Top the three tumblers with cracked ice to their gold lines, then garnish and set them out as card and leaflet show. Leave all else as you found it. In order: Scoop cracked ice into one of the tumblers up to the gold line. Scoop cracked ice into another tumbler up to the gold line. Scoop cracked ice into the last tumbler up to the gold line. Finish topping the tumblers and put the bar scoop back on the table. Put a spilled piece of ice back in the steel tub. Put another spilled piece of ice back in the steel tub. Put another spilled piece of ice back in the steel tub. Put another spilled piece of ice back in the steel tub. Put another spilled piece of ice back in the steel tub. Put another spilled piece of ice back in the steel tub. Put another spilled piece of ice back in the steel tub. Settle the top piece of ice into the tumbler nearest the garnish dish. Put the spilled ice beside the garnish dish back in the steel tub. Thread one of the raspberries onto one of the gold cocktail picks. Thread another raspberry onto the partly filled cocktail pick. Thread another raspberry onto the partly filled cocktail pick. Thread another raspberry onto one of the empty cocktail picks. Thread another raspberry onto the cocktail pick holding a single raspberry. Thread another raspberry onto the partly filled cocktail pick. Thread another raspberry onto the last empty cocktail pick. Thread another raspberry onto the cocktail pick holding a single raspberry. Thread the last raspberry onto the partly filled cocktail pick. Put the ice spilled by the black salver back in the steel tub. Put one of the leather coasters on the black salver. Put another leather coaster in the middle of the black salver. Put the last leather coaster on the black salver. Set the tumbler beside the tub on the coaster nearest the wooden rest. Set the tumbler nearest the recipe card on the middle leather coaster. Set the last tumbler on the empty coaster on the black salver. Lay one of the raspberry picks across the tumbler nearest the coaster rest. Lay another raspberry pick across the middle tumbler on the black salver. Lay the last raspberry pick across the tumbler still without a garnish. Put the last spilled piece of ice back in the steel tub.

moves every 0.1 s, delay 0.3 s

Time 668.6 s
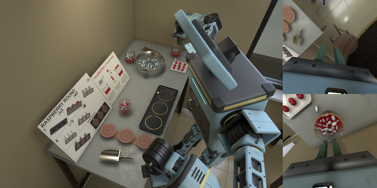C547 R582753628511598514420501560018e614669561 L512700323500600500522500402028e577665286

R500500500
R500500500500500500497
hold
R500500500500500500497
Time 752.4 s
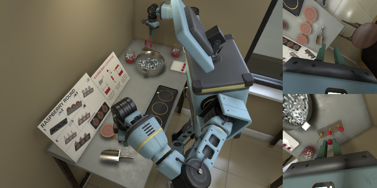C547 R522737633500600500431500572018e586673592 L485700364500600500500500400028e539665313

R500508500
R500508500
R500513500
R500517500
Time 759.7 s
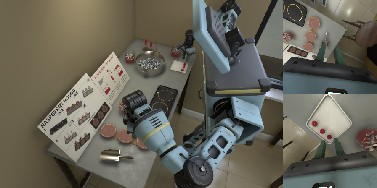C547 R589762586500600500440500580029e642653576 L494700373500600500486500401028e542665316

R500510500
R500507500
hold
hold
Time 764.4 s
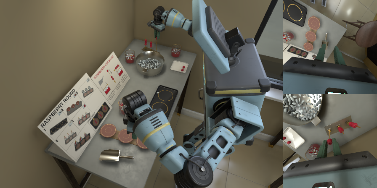C547 R533738625500600500430500571018e597694584 L494700373500600500486500401028e542665316

R500511500
R500517500
R500522500
R500525500
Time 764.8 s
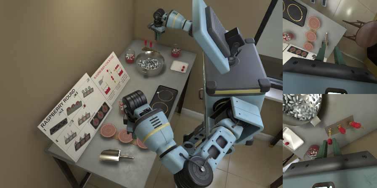C547 R533743625500600500430500571018e598695584 L494700373500600500486500401028e542665316

R500527500500501500500
R499526500
R499523500
R500517500
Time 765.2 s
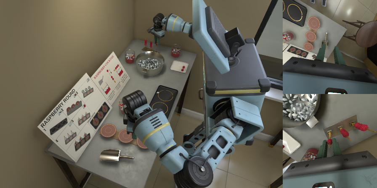C547 R534753625500600500430500572018e598698584 L494700373500600500486500401028e542665316

R500510500
hold
hold
R500500500
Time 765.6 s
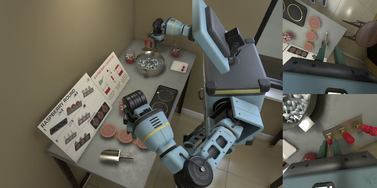C547 R533762625500600500430500572018e597701583 L494700373500600500486500401028e542665316

hold
R500500500500500500511
hold
hold
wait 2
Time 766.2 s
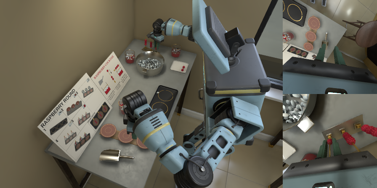C547 R533763625500600500430500572018e597702583 L494700373500600500486500401028e542665316

hold
R500492500
R500482500
R501469500
R502459498
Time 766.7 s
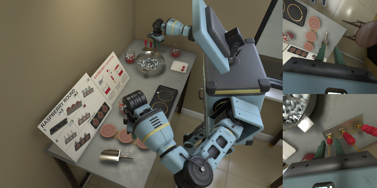C547 R533762625500600500430500572029e597702583 L494700373500600500486500401028e542665316

R507456492
R513462484500501500500
R522473475500502501500
R529484467500502501500
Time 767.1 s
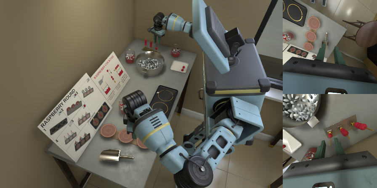C547 R534750625500600500431500572029e599697584 L494700373500600500486500401028e542665316

R535496464500502501500
R537507464499503500500e543448493
R538517467498503500500e534458490
R537525471499503500500e528466489
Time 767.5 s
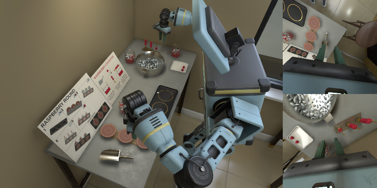C547 R544737613498600502432497573029e615684587 L494700373500600500486500401028e541665316

R537528473499503500500e522473489
R537530473499503500500
R536529473499503500500
R536525472499503499500
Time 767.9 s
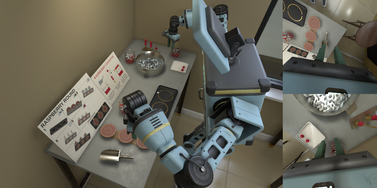C547 R560745599498600502435498576029e631664583 L494700373500600500487500401028e542665316

R536521470500503499500
R533516471500502499500
R525510477499501499500
R516505485499501499500
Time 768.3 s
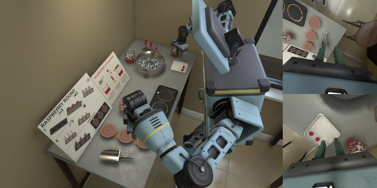C547 R575756588499600500438499578029e637656579 L494700373500600500486500401028e541665316

R507502493
R502501498
hold
hold
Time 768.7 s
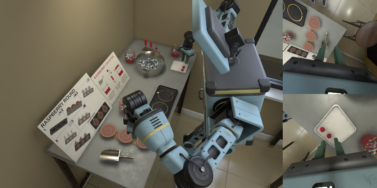C547 R586760578500600500440500580029e640650576 L494700373500600500486500401028e542665316

R500505500
R499511500
R499517500e496513507
R499520500
R500518499
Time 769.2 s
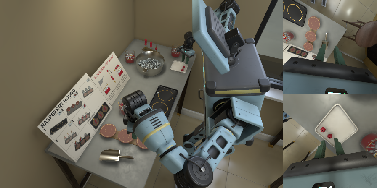C547 R586762577500600500440500580029e639651576 L494700373500600500486500401028e541665316

R500514499
R500510500
R500507500
hold
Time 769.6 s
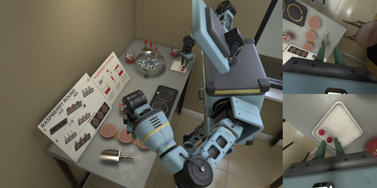C547 R586770577500600499440500580029e637656579 L494700373500600500486500401028e542665316

hold
hold
R500500500501500500497
hold
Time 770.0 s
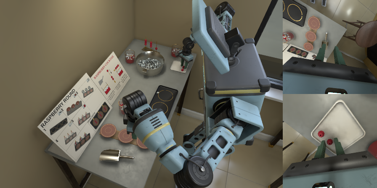C547 R586773577500600499440500580029e635659580 L494700373500600500486500401028e542665316

R500500500
hold
hold
hold
R500500500500500500497
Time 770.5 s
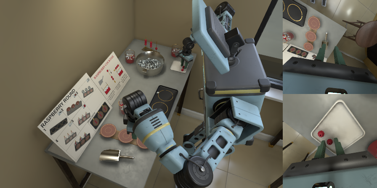C547 R586773577500600500440500580029e635659580 L494700373500600500486500401028e542665316

hold
R500500500500500500497
hold
R500500500500500500497
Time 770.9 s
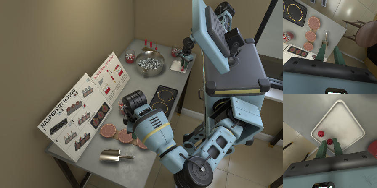C547 R586773577500600500440500580023e635659580 L494700373500600500486500401028e542665316

hold
hold
R500500500500500500497
hold
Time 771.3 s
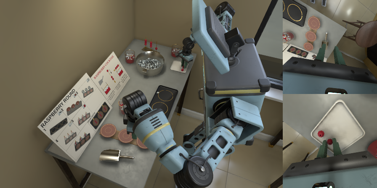C547 R586773577500600500440500580018e635659580 L494700373500600500486500401028e542665316

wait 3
R500495500
R499489501
R493483507
R486479514
R477477523501499500500
R470477530502498500500
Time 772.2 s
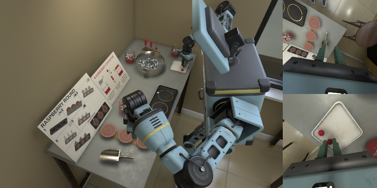C547 R586770577500600500440500580018e636657579 L494700373500600500486500401028e541665316

R467477532502497500500
R466475533502497500500
R466474532501498500500
R466473531501498500500
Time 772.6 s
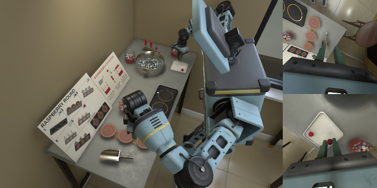C547 R575759588500600503438498579018e636657580 L494700373500600500486500401028e542665316

R466473530501497500500
R465473531500497500500
R464476532499497500500
R463480532499497500500
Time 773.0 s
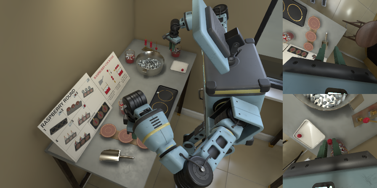C547 R559747603500600504435497576018e630664583 L494700373500600500486500401028e541665316

R463486532499497500500
R465491530499498500500e446540497
R473496522499498500500e455522494
R482497514
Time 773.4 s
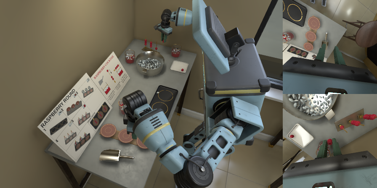C547 R544737617500600502432498574018e618681587 L494700373500600500486500401028e542665316

R492500507
R498500503501500500500
R500500501
hold
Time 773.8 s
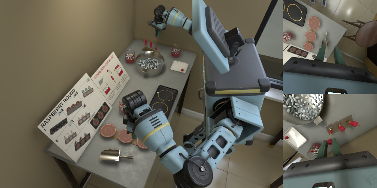C547 R534736625500600499431501572018e598693585 L494700373500600500486500401028e542665316

hold
R500503500
R500507500
R500510500
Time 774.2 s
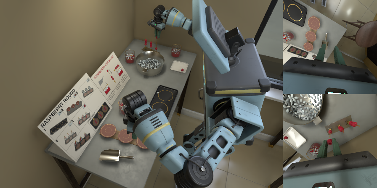C547 R533736625500600500431500572018e597694584 L494700373500600500486500401028e542665316

R500512500
R500511500
R500509500
R500510500
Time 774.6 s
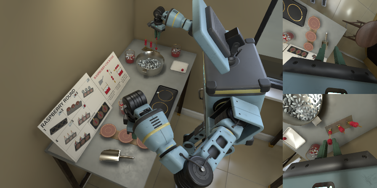C547 R533738625500600500431500572018e597694584 L494700373500600500486500401028e542665316

R500513500
R499519500
R499524500
R500526500
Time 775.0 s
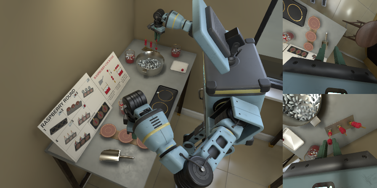C547 R533744625500600500431500572018e598696584 L494700373500600500486500401028e542665316

R500523500
R500516500
R500509500
R500504500
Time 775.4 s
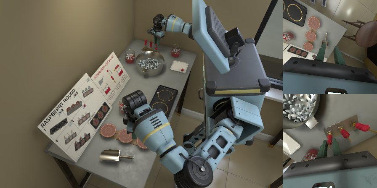C547 R533754625500600500431500572018e598699584 L494700373500600500486500401028e542665316

hold
R500500500
hold
R500500500500500500511
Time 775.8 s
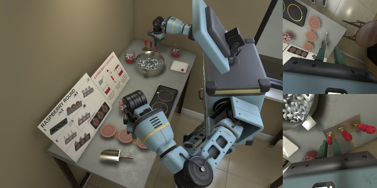C547 R533758625500600500431500572018e598700583 L494700373500600500486500401028e542665316

hold
hold
hold
hold
hold
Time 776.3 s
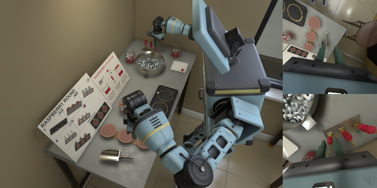C547 R533758625500600500431500572029e598700583 L494700373500600500486500401028e542665316

R500492500
R500482500
R502470498
R505462494
R511463485500501500500
R518470475500502500500
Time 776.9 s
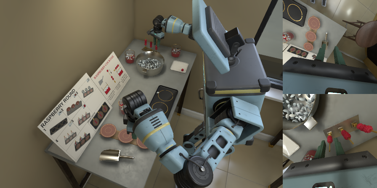C547 R533755625500600500431500572029e598699584 L494700373500600500486500401028e542665316

R525480467500502500500
R529488462499502500500
R532498460499502499500
R533506460499503499500
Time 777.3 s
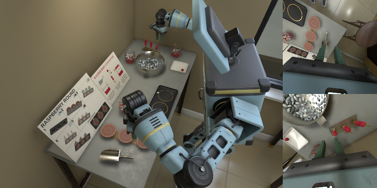C547 R538739619500600501432499573029e607691586 L494700373500600500486500401028e542665316

R534516462499503500500
R534523465498503500500e525469489
R533527467498503500500e520479490
R531529469499503500500
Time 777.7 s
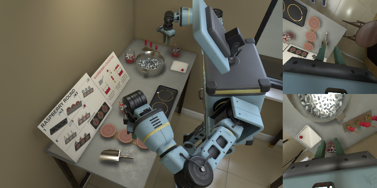C547 R551737602500600501434499575029e625670585 L494700373500600500486500401028e542665316

R531528469500502500500
R531526468500502500500
R531524467500502500500
R529520469500502500500
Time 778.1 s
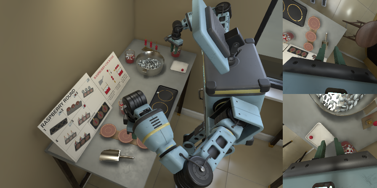C547 R564746589500600500436500577029e634659581 L494700373500600500486500401028e541666316

R521514476500502500500
R513508484
R506504493
R502501498
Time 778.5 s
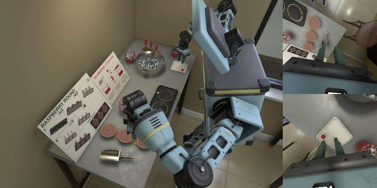C547 R579758573500600500439499579029e637653578 L494700373500600500486500401028e541665316

hold
hold
R500505501
R500511500
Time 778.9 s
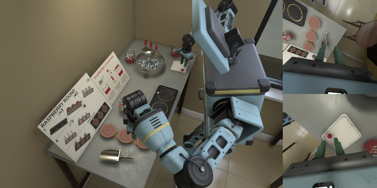C547 R582761568499600500440499580029e637652577 L494700373500600500486500401028e541665316

R500517500
R499520500
R499518500
R500514500
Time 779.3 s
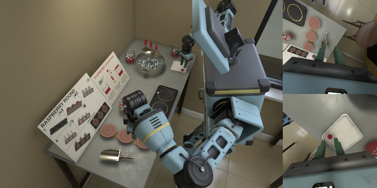C547 R583764568500600500440500580029e636653578 L494700373500600500486500401028e541665316

R500510500
R500507500
hold
R500501500
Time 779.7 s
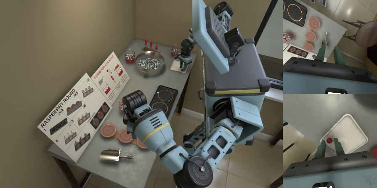C547 R582771568500600500440500580029e633659581 L494700373500600500486500401028e541665316

hold
R500500500500500499497
hold
hold
R500500500500500501497
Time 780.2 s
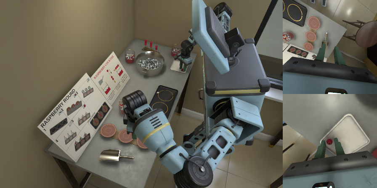C547 R582773568499600500440500580029e632660582 L494700373500600500486500401028e541665316

hold
R500500500500500500497
hold
R500500500500500500497
